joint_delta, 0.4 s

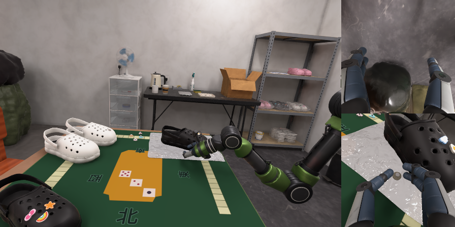R joints 6 14 116 -8 -76 105, 632 -397 774, 38 -77 -52, -76 -58 30, 19, tips 0 -19 146, 12 18 147, -12 18 147. L joints 0 26 45 0 -99 0, 564 221 372, 20 0 -98, -98 0 -20, 126, tips 0 75 145, 12 -74 147, -12 -74 147. Torso joints 336. Camera 777 384 1192, -6 -95 -29, -100 3 8

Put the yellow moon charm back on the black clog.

R501498497501505500501t500500500i500500500m500500499
